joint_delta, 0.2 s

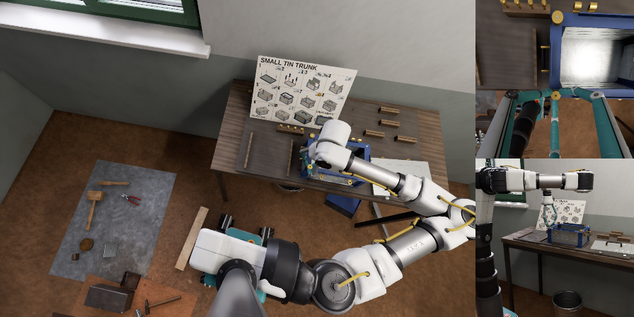R joints 89 56 -91 137 86 -91 -166, 429 -179 143, 2 -2 -100, -39 -92 1, 14, tips 0 -12 198, 13 9 198, -12 7 199. Torso joints 407. Base. Camera 40 8 1056, 34 11 -93, 29 -96 0

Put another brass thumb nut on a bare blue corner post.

R496501498500494502501486t501509497i482491493m516493494 B500500500
